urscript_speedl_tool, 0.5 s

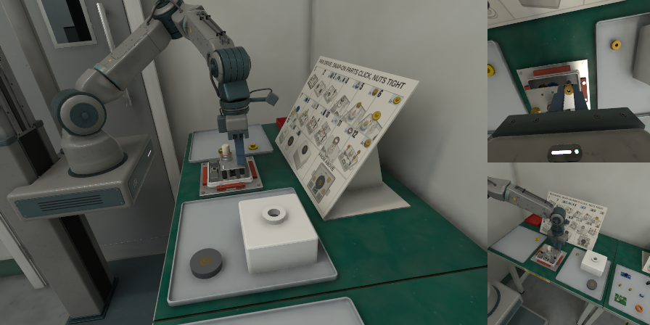R -34 303 601, 0 100 -1, 5 -1 -100, 17. Base. Camera 376, -4 47 88, 100 9 0

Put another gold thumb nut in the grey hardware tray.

speedl(in_tool([-0.001, -0.001, 0.000, 0.00, -0.01, -0.60]), a=5)
rq_move(255)
set_base([0.000, 0.000, 0.000])
